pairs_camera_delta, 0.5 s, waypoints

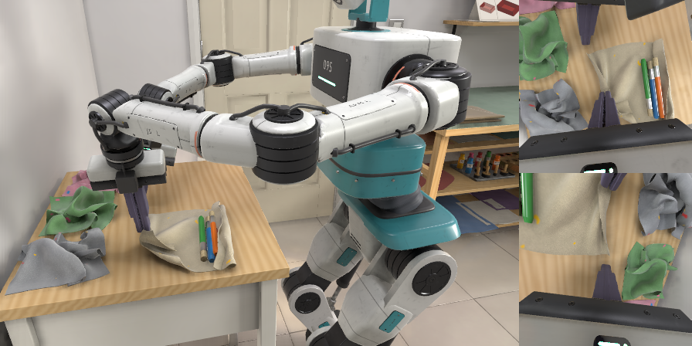R -295 73 922, -26 90 35, -94 -15 -30, 0. L -238 105 774, -1 78 62, 98 -10 14, 2. Base. Camera 1270, 0 -91 -41

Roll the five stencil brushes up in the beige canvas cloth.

R: position x=+2 y=-26 z=-23 rotation rx=+0.2 ry=+0.2 rz=-0.3 grip=+35 | L: position x=+0 y=+0 z=+0 grip=-2 | base forward=+0 left=+0 turn_left=+0.0
